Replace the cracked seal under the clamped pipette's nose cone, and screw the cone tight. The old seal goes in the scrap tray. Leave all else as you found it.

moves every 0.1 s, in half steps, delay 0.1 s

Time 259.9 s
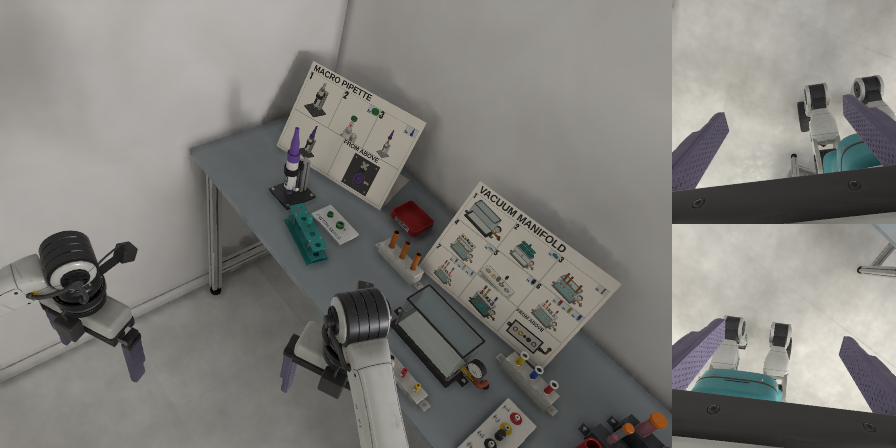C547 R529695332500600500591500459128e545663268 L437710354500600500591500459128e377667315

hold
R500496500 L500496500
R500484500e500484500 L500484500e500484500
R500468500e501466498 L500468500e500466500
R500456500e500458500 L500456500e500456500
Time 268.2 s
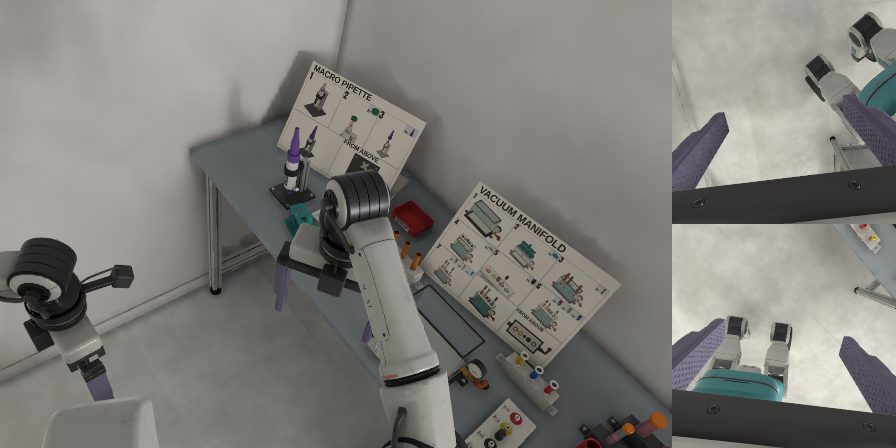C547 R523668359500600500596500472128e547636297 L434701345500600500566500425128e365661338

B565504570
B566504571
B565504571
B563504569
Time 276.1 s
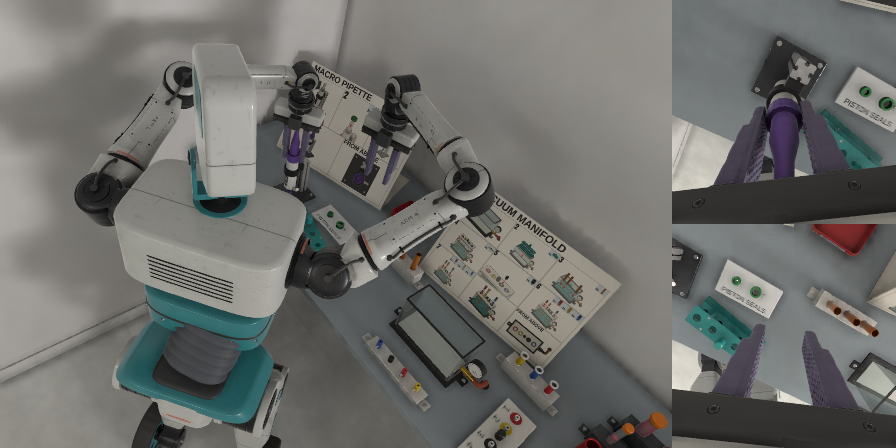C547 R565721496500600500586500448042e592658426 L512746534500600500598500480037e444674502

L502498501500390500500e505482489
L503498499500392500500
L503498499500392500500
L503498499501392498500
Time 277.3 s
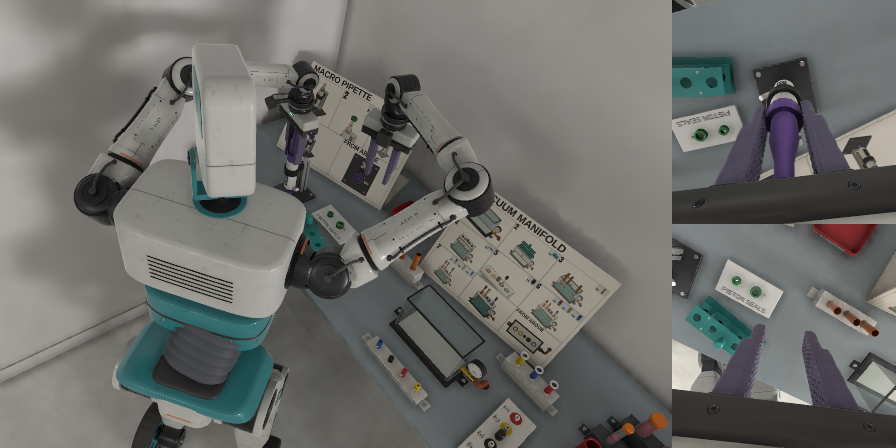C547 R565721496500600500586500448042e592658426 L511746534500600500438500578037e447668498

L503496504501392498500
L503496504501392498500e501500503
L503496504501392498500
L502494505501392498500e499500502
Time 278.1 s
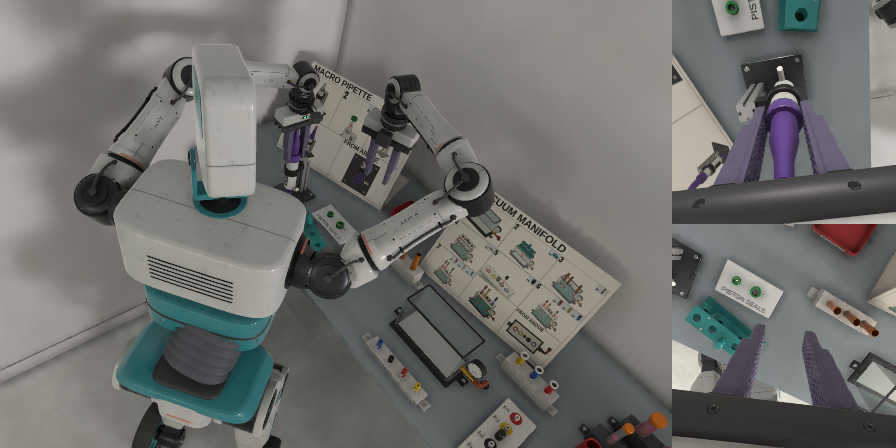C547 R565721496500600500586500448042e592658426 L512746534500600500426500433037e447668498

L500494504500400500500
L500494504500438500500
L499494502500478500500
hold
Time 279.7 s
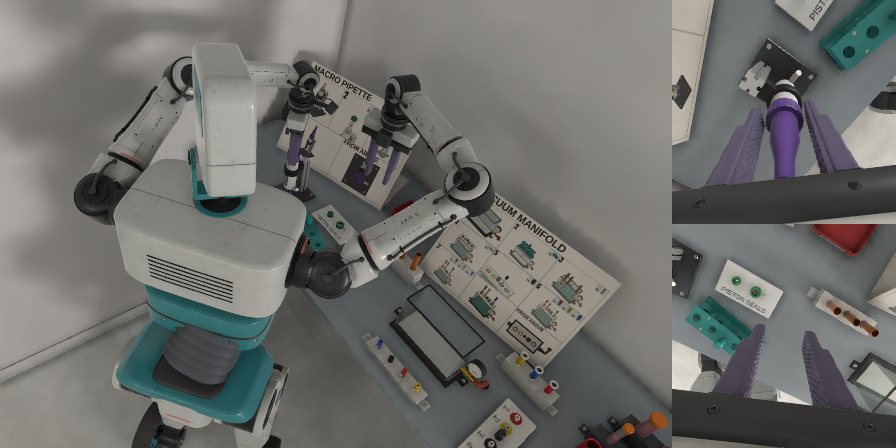C547 R565721496500600500586500448042e592657426 L512745534500600500480500402046e447667498

L499496502500608500500
L499498502502612501500
L500502500502614501500
L501502498500614500500
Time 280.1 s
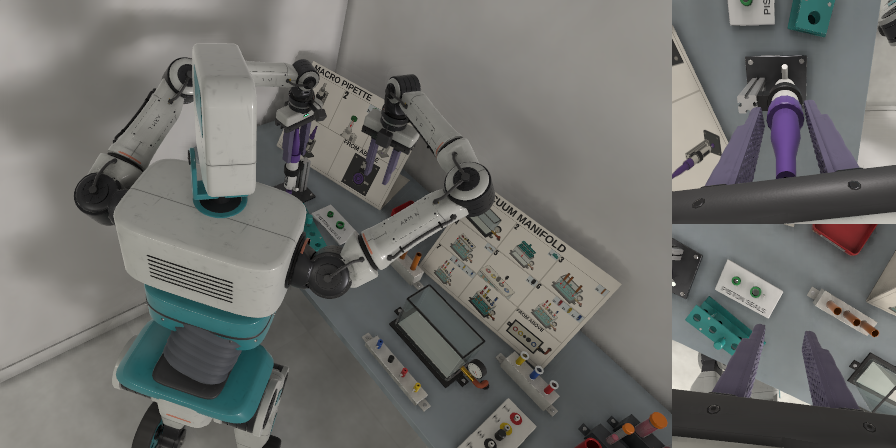C547 R565721496500600500586500448042e592657426 L512745534500600500422500437046e445670500

L500502500500614500500
L500500500500614500500
L500500500500612500500
L500500500500612500500e496508504
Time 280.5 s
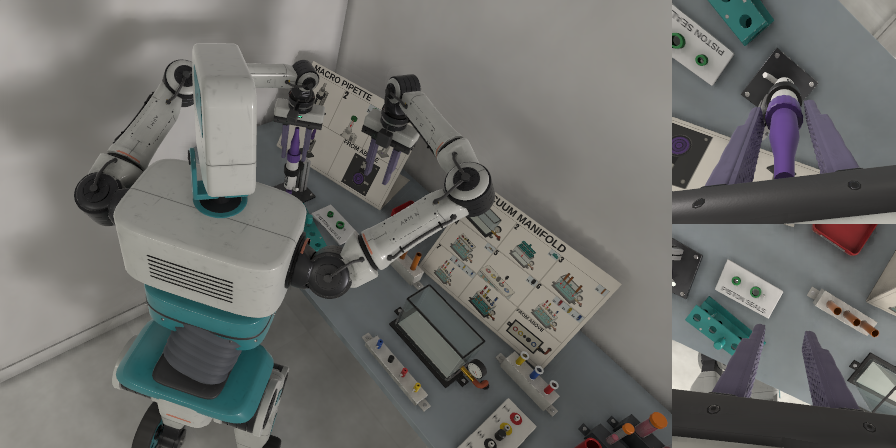C547 R565721496500600500586500448042e592657426 L512745534500600500402500519046e444673502

L500502500500614500500
L500500500500614500500
L500500500500614500500
L500500500500614500500
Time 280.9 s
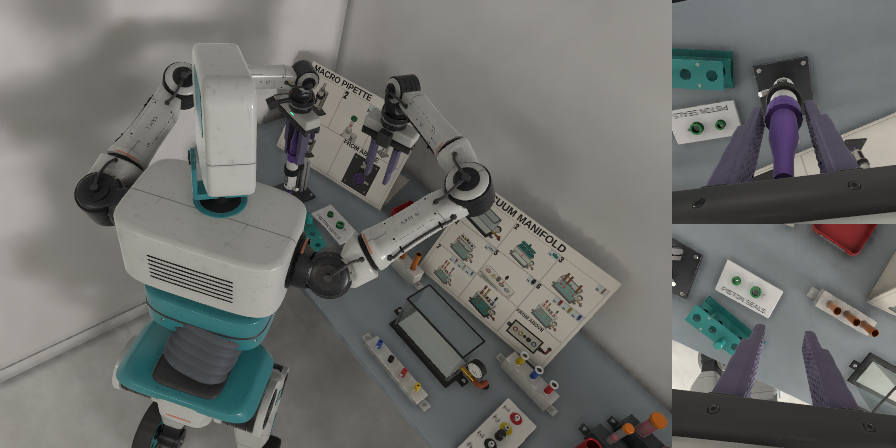C547 R565721496500600500586500448042e592657426 L512745534500600500450500587046e443676503

L500502500500614500500
L500500500500612500500
L500502500500612500500
L500502500500614500500e499506502
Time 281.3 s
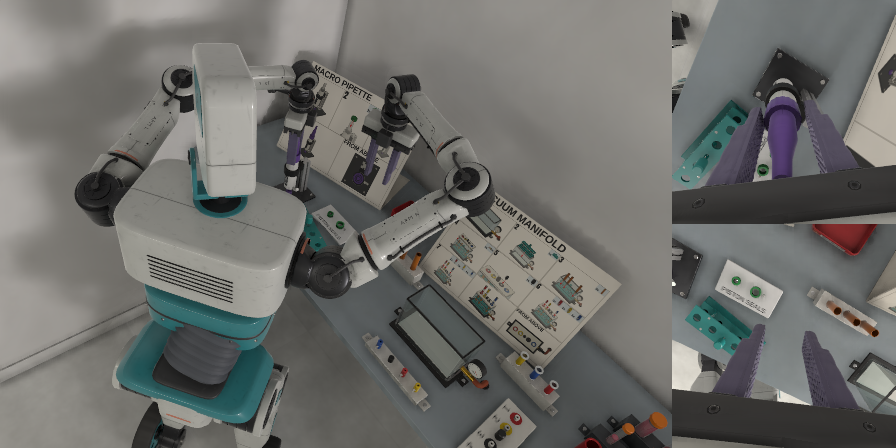C547 R565721496500600500586500448042e592657426 L512745534500600500533500594046e443679505

L500500500500614500500
L500500500502614501500
L500500500502614501500
L500500500500610500460
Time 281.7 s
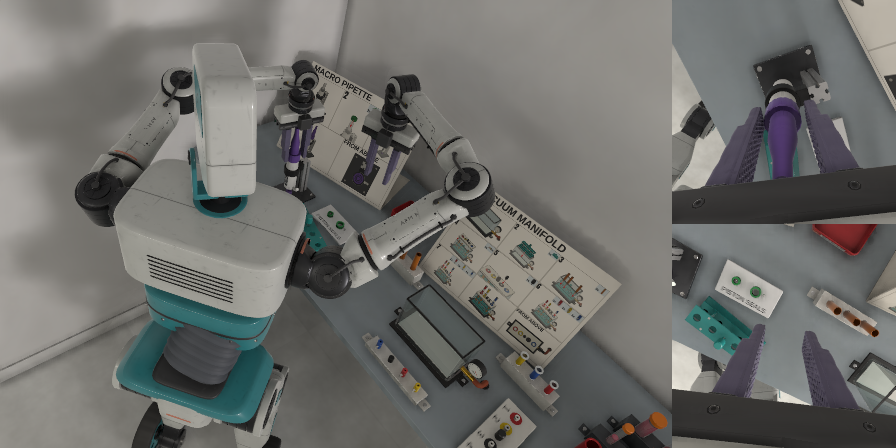C547 R565721496500600500586500448042e592657426 L512745534500600500593500536046e442680505

L500500500500574500460
L500502500500530500460
hold
L500500500500500500460
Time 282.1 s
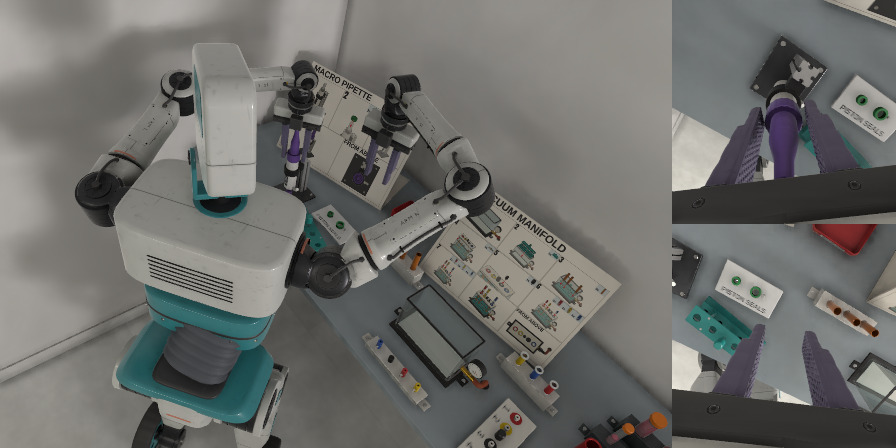C547 R565721496500600500586500448042e592657426 L512745534501600500598499482042e442682506

L501500498500498500490
L501500498500496500490
L501500498500462500490
L501500498500416500500
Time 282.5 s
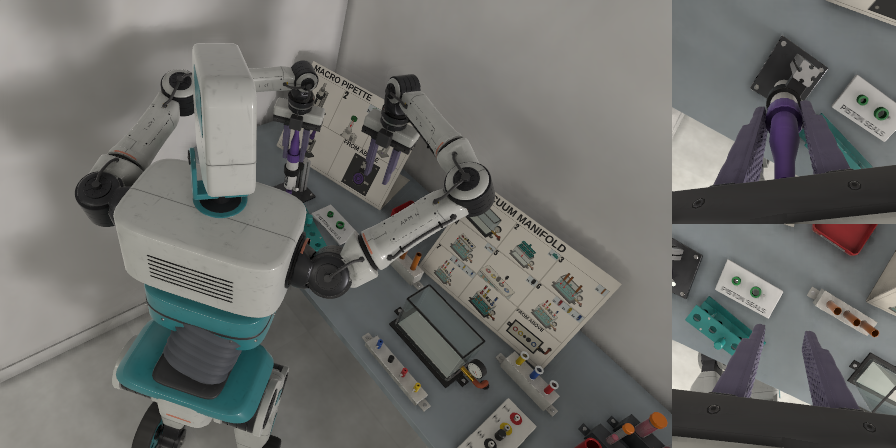C547 R565721496500600500586500448042e592657426 L512745534500600500598500483037e442682506

L501498498500392500500
L503498499500386500500e504484493
L503498499498386499500
L503498499498386499500
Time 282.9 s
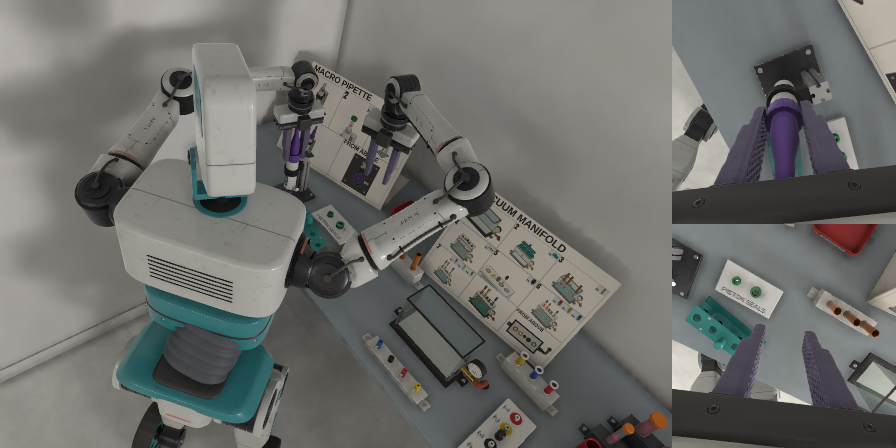C547 R565721496500600500586500448042e592657426 L512745534500600500585500553037e442680505

R502500501 L503498499500386500500
L504498500500386500500
L504498500499388497500
L504496502501388498500
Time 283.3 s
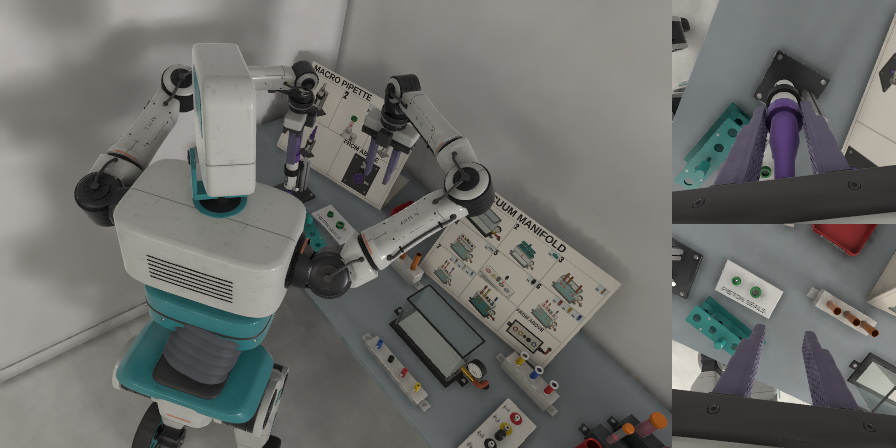C547 R565721496500600500586500448042e592657426 L511745534500600500514500599037e443678504

L504496502501386498500e504482493
L504496502501386498500
L505496503501386498500
L504496504501386498500
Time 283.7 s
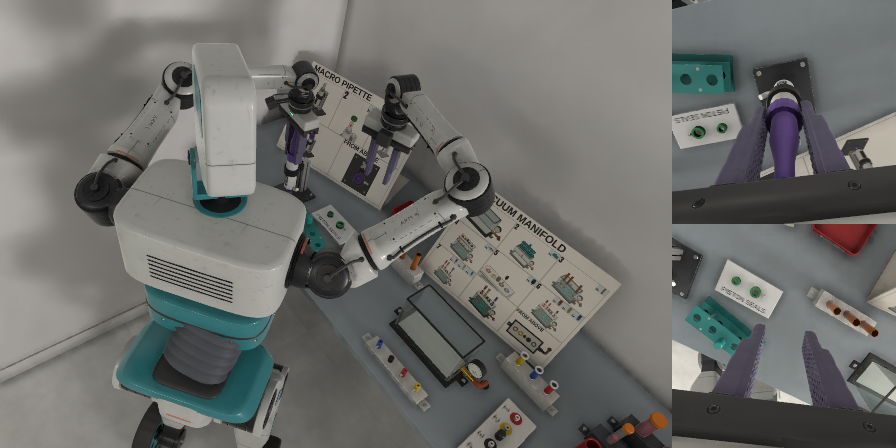C547 R565721496500600500586500448042e592657426 L511745534500600500435500576037e443675503

L503496504501386498500
L503496504501386498500
L503496504501386498500e505480489
L502494505501386498500
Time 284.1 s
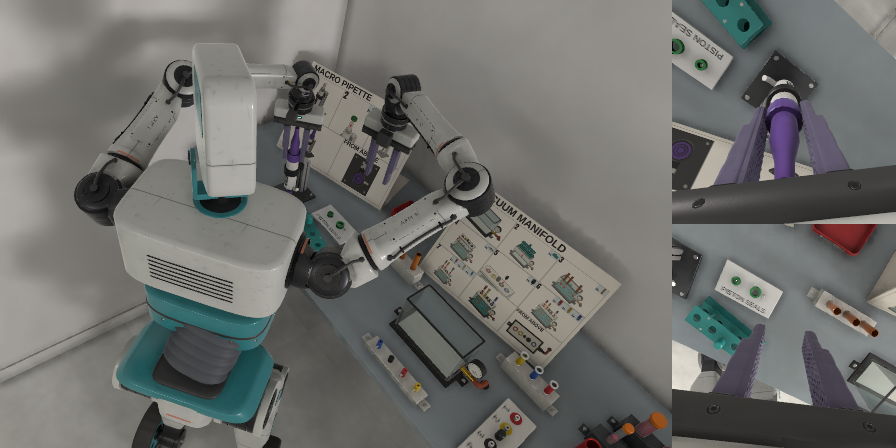C547 R565721496500600500586500448042e592657426 L512745533500600500400500500037e444673502

L502494505501386498500
L500494504501386498500
L500494504502386501500
L500494504502388501500
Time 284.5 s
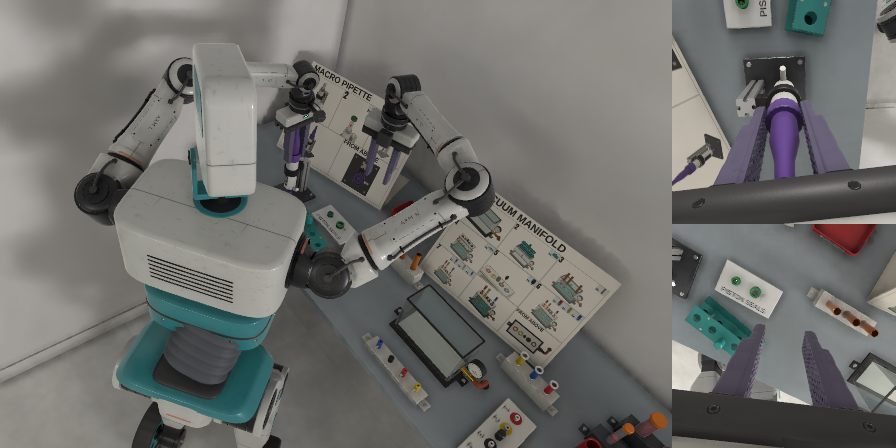C547 R565721496500600500586500448042e592657426 L512745534500600500435500424037e445669500

L498494504500424500500
L499494502500470500500
hold
hold
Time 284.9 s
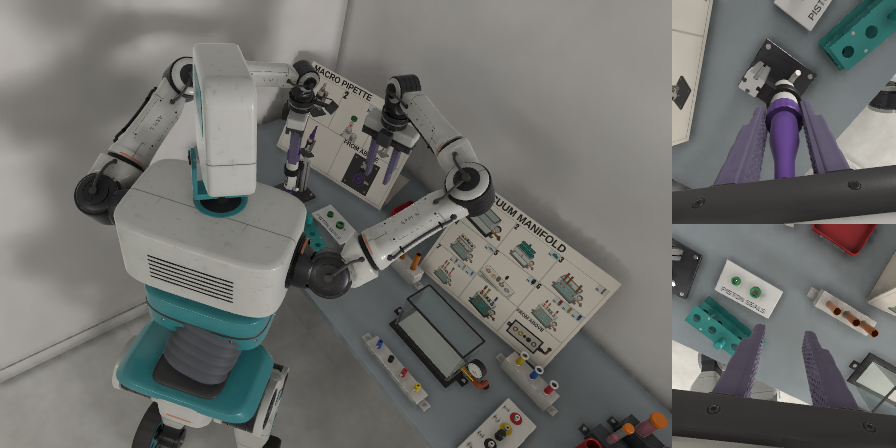C547 R565721496500600500586500448042e592657426 L512745534500600500485500401037e447668498

L500500500
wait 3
L500500500500500500514
L500500500500500500509
hold
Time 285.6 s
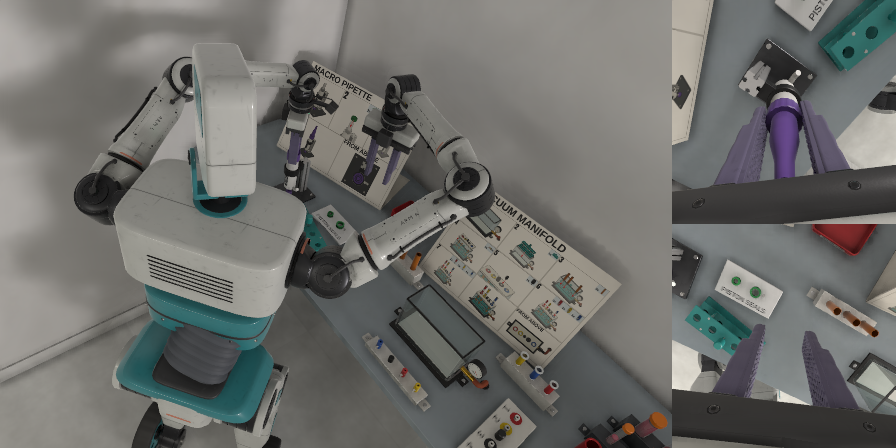C547 R565721496500600500586500448042e592657426 L512745534500600500485500401037e447668498

hold
hold
L500498500500530500500
L499496502502576501500
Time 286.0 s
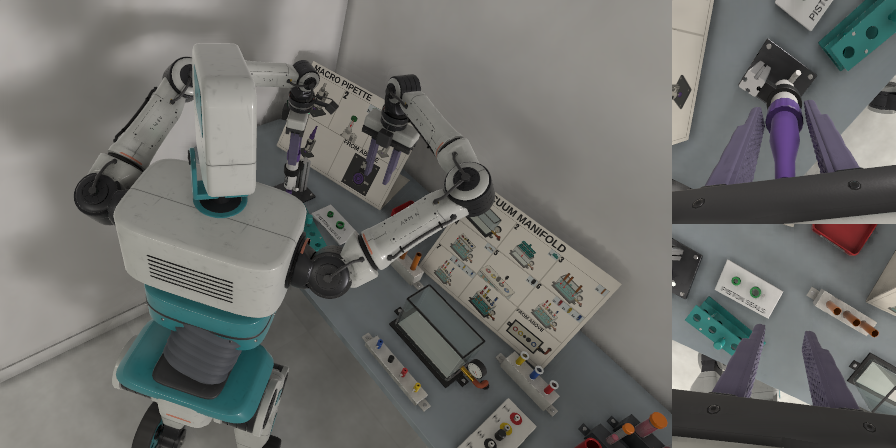C547 R565721496500600500586500448042e592657426 L512745534500600500482500402046e447668498

L499498502502604501500
L500500500500612500500
L500500500500614500500
L499500502500614500500
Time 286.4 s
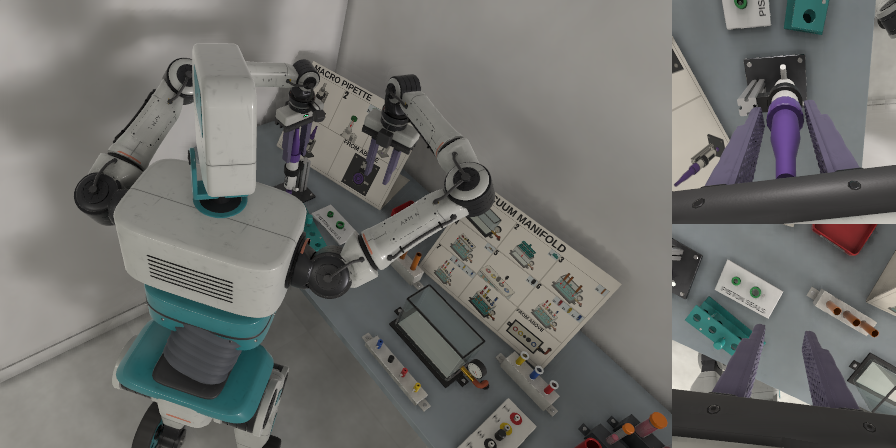C547 R565721496500600500586500448042e592657426 L512745534500600500413500451046e445671501

L500502500500614500500
L500502500500614500500
L500500500500614500500
L500500500500612500500
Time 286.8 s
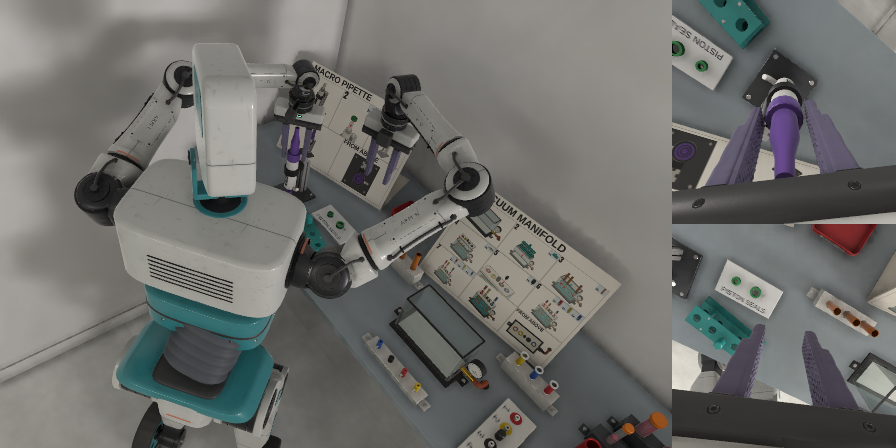C547 R565721496500600500586500448042e592657426 L512745534500600500403500525046e444674502

L500502500500612500500e496506503
L500500500500614500500
L500500500501614498500
L500502500500614500500
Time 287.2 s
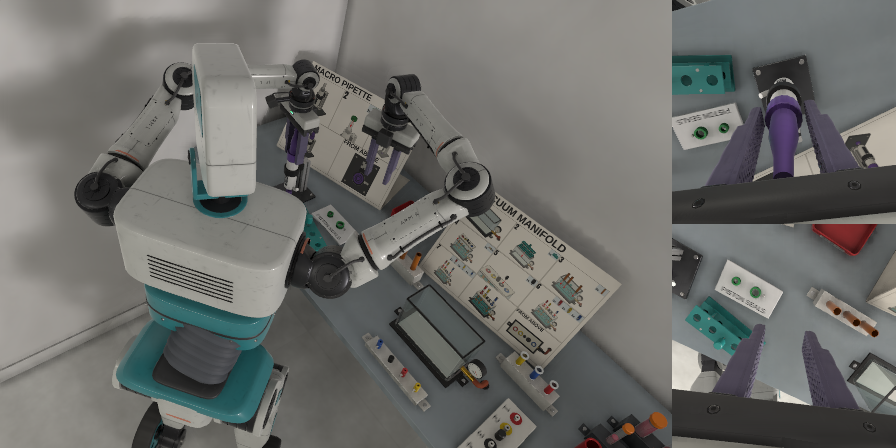C547 R565721496500600500586500448042e592657426 L512745534500600500456500590046e444676503

L500500500500614500500
L501500498500614500500
L500502500500612500500
L500502500500612500500
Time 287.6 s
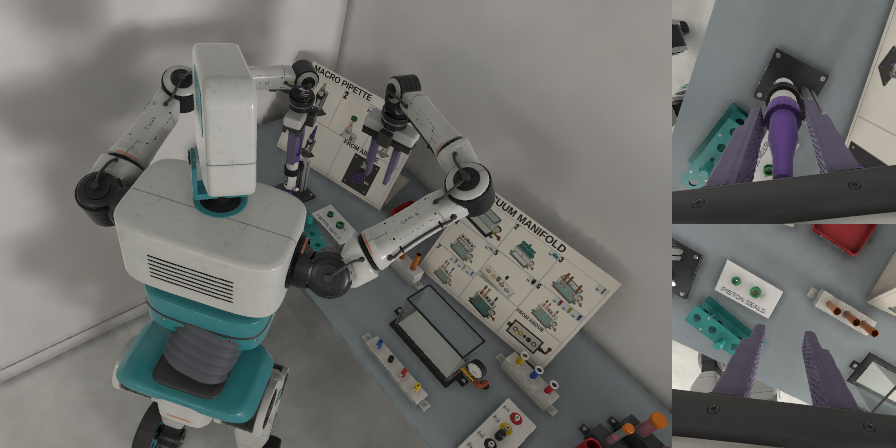C547 R565721496500600500586500448042e592657426 L512745534500600500539500592046e443679505

L500500500502614501500
L500500500502614501500
L500500500500614500500
L499500502500612500460e499504502
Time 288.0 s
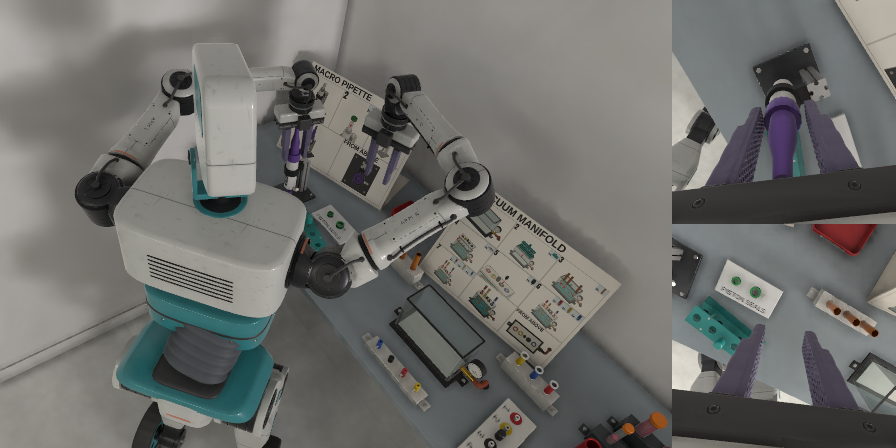C547 R565721496500600500586500448042e592657426 L512745534500600500595500530046e442681505

L500502500500584500460
L500500500500538500460
hold
L500500500500500500462
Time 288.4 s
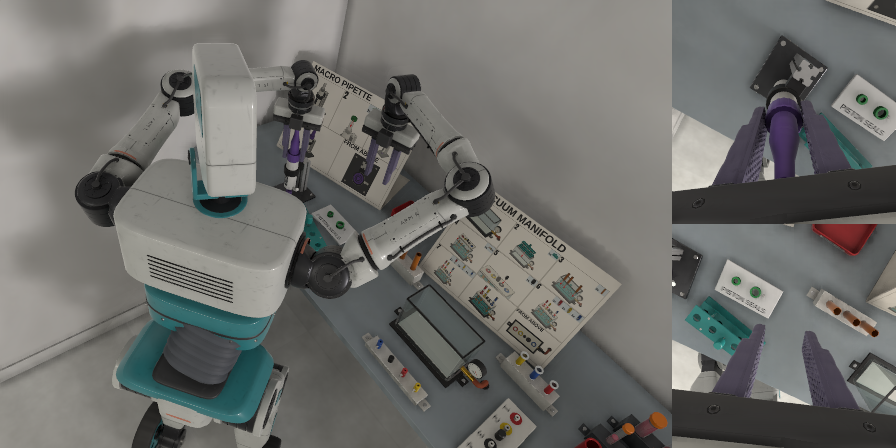C547 R565721496500600500586500448042e592657426 L512745534501600500598499482037e442682506

hold
hold
L500500500500470500500
L500500500500424500500
L502498501500394500500
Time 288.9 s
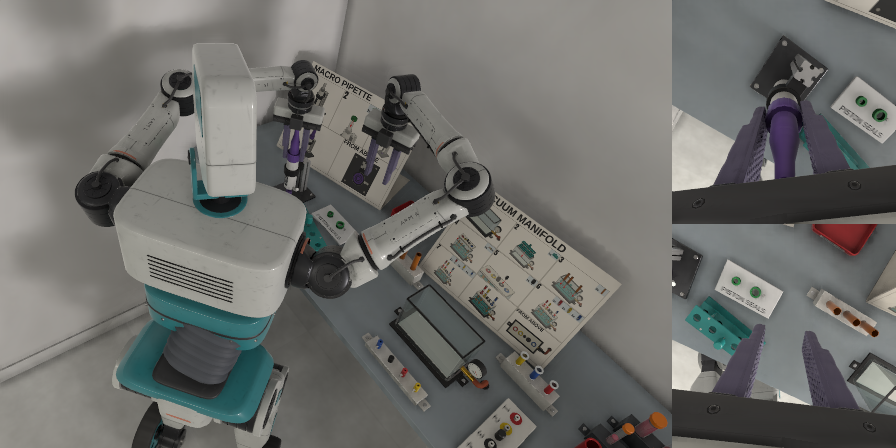C547 R565721496500600500586500448042e592657426 L512745534500600500600500491037e442682506

L503498499500386500500
L503498499500386500500
L503498499498388499500e503486495
L503498499498388499500
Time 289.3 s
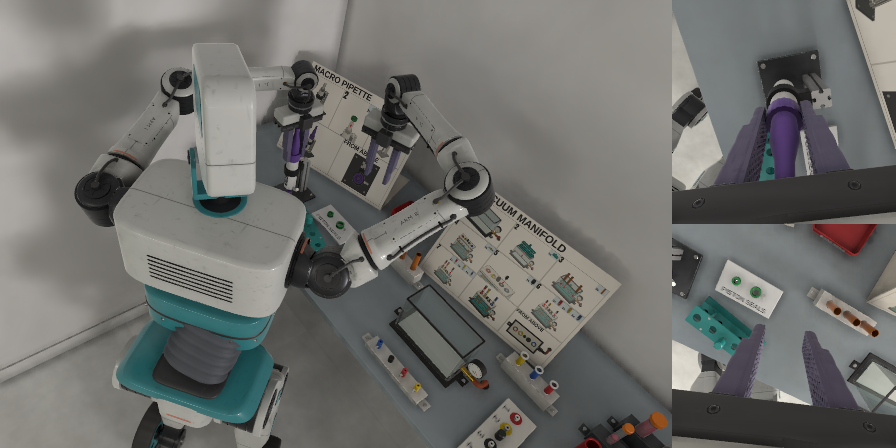C547 R565721496500600500586500448042e592657426 L511745534500600500567500575037e442679505

L504498500500386500500
L504498502500386500500
L504498502499386497500
L504496502501386498500
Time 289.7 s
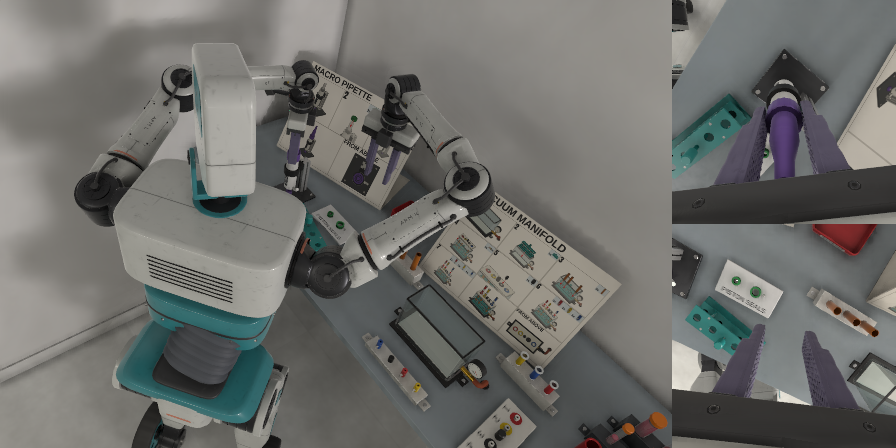C547 R565721496500600500586500448042e592657426 L511745534500600500498500600037e443678504

L504496502501386498500
L504496502501386498500e504482491
L503496504501386498500
L503496504501386498500
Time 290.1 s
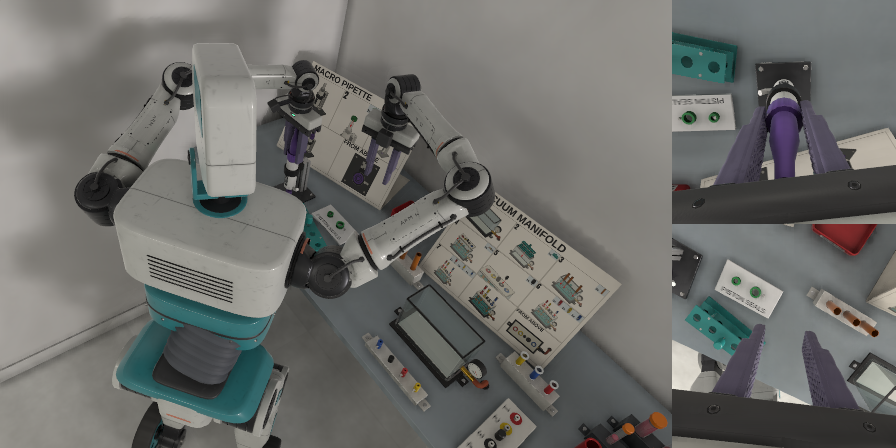C547 R565721496500600500586500448042e592657426 L512745534500600500423500563037e443675503

L503496504501386498500
L503496504501386498500
L503494504501386498500
L503494504501386498500
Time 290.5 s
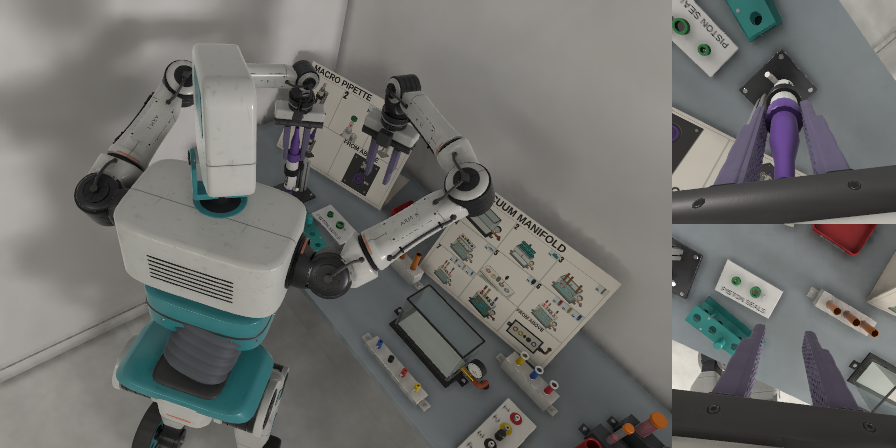C547 R565721496500600500586500448042e592657426 L512745534500600500402500483037e444673502

L501494503501386498500e506478487
L500494504501386498500
L501494503500386500500
L501494503502416501500
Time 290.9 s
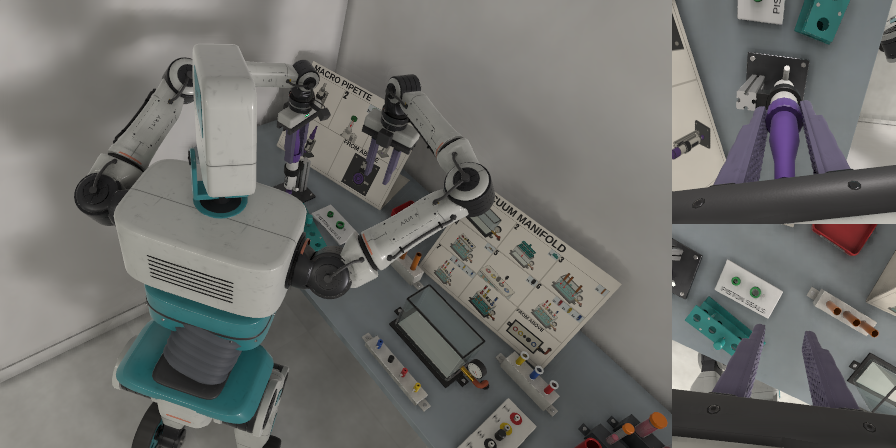C547 R565721496500600500586500448042e592658426 L512745534500600500449500414037e446669499

L499494502502462501500
hold
hold
L500500500500500500500
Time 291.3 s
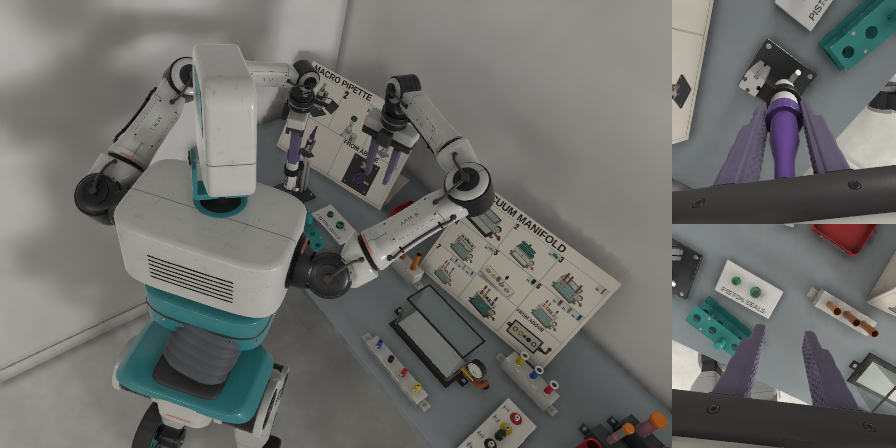C547 R565721496500600500586500448042e592658426 L512745534500600500485500401037e446668498

hold
hold
hold
L500500500500500500514
L500500500500500500509
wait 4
L500500500500506500500
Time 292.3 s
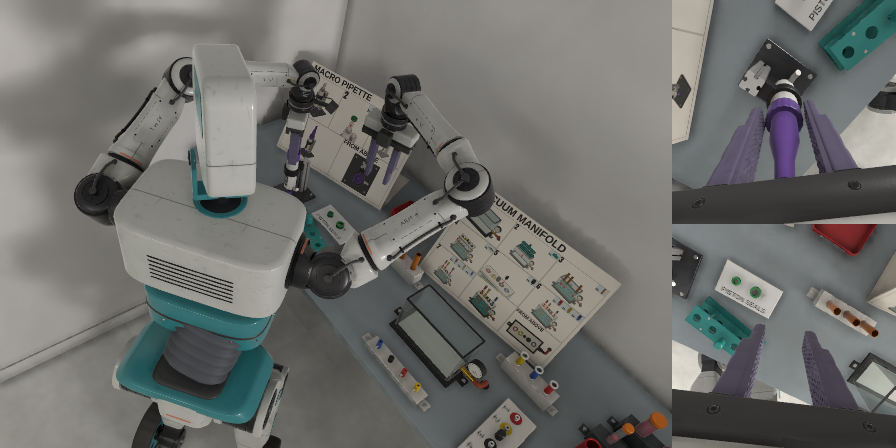C547 R565721496500600500586500448042e592658426 L512745534500600500485500401046e446668498

L500498500502544501500
L499496502502588501500
L500498500500608500500
L500500500500612500500
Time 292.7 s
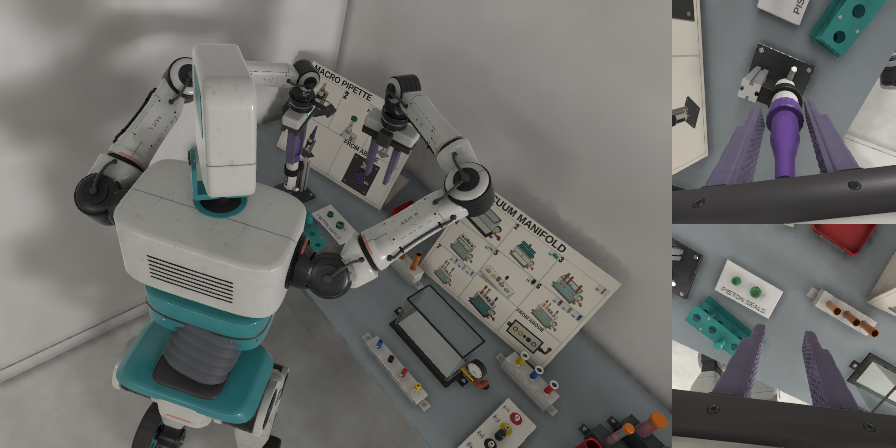C547 R565721496500600500586500448042e592658426 L512744534500600501453500412046e446669499

L500500500500614500500
L500500500500614500500
L500500500500614500500
L500502500500614500500
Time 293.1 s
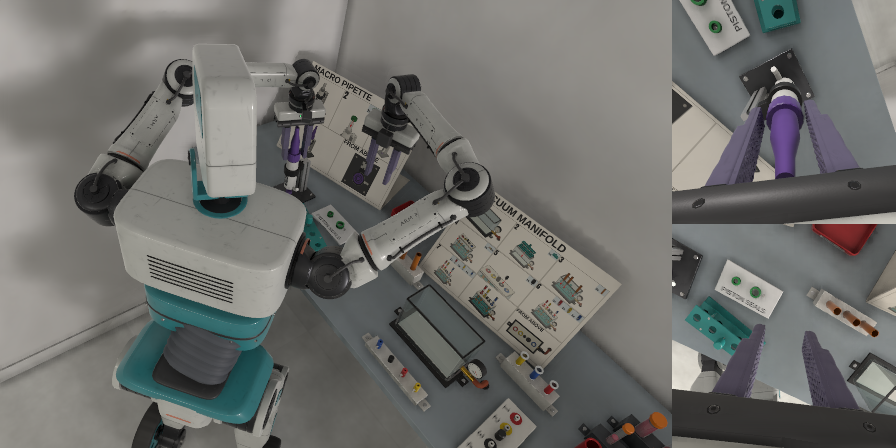C547 R565721496500600500586500448042e592658426 L512744534500600500403500477046e444672501

L500502500500614500500
L500500500500612500500
L500500500500612500500e498508504
L500500500500614500500
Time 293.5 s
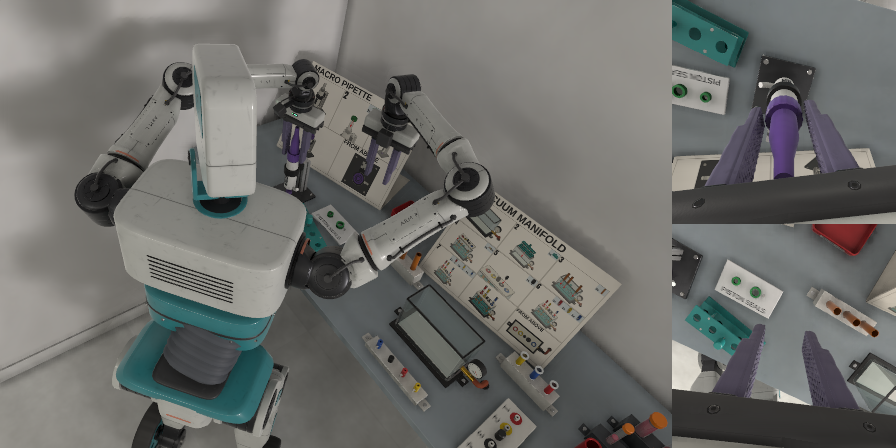C547 R565721496500600500586500448042e592658426 L512744534500600500420500559046e443676503

L500502500500614500500
L500502500500614500500
L500500500500614500500
L500500500500612500500
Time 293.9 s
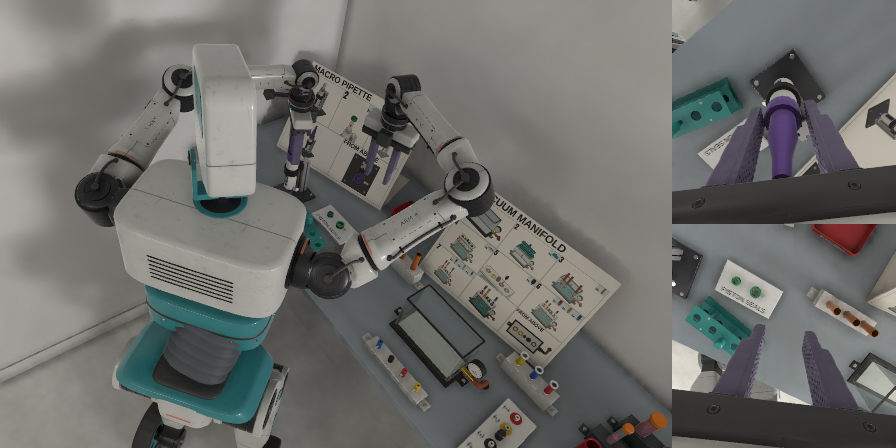C547 R565721496500600500586500448042e592658426 L512745534500600500493500600046e443678504

L500502500500612500500
L500500500500614500500
L500500500500614500500e500502500
L500500500502614501500
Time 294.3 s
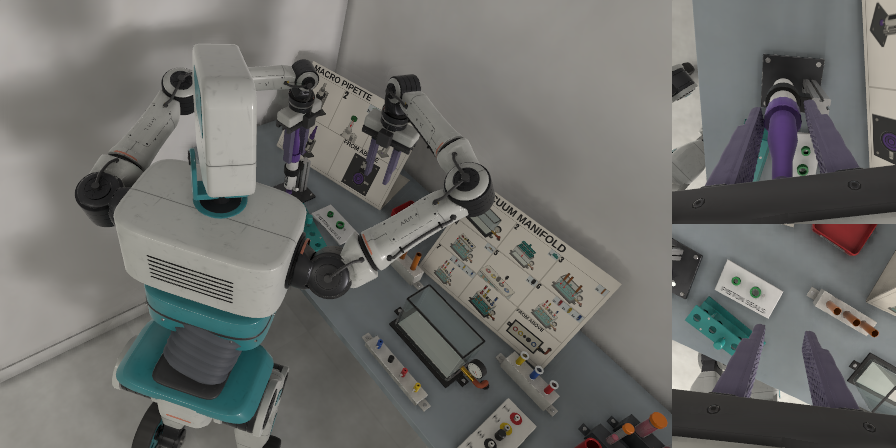C547 R565721496500600500586500448042e592658426 L512745534500600500571500570046e442681505

L500500500502614501500
L500502500500608500460
L500502500500570500460
L500500500500526500460
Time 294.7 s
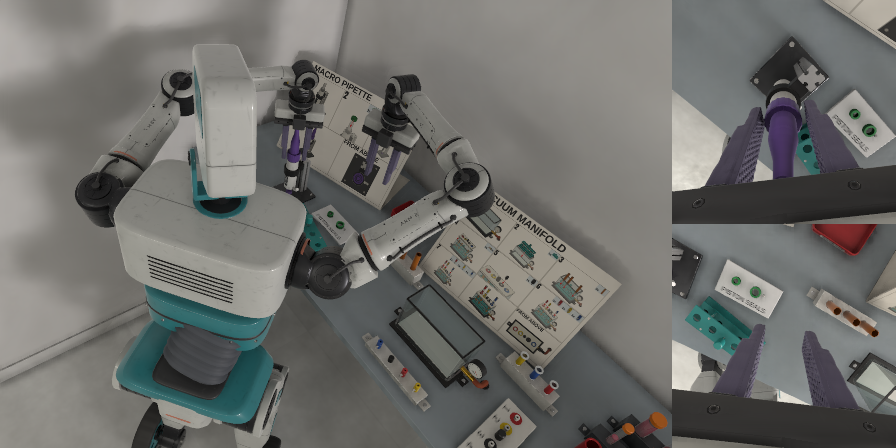C547 R565721496500600500586500448042e592658426 L512745534500600500600500493046e442682506

hold
L501500498500500500463
hold
L501500498500494500500
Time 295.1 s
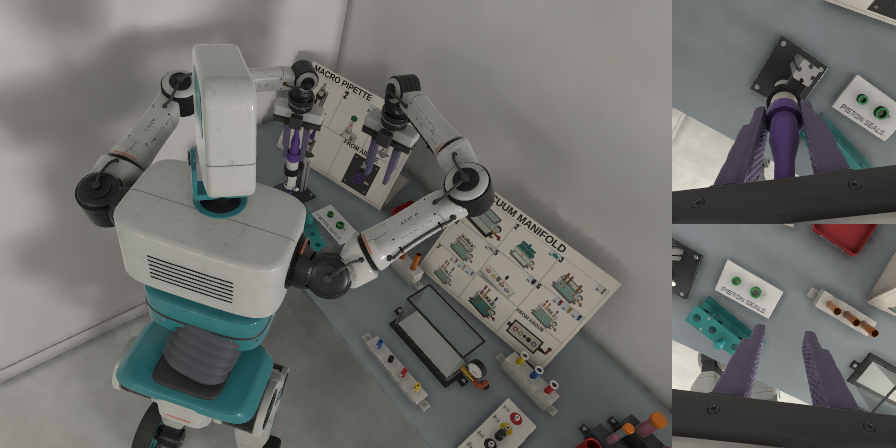C547 R565721496500600500586500448042e592658426 L512745534500600501598500482037e442682506

L501500498500456500500
L501500498498412499500
L503498499498392499500
L503498499500388500500
